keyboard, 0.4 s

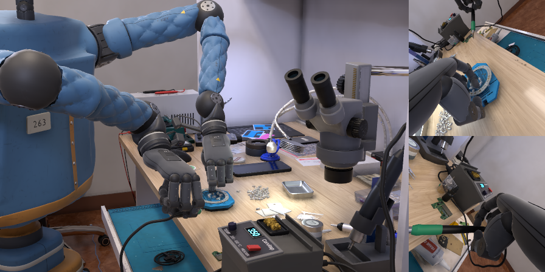R -49 409 962, -1 96 -29, 63 -22 -74, 0, tips 16 35 106, 25 54 108, 6 44 69, -12 33 68. L 18 464 1263, 1 100 -5, -20 5 98, 7, tips 17 -30 107, 25 -63 109, 6 -44 75, -13 -40 67. Camera 483, 0 25 97, 100 1 0

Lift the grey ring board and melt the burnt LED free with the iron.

L> x7 thumb 0 -5 1 index -1 10 0
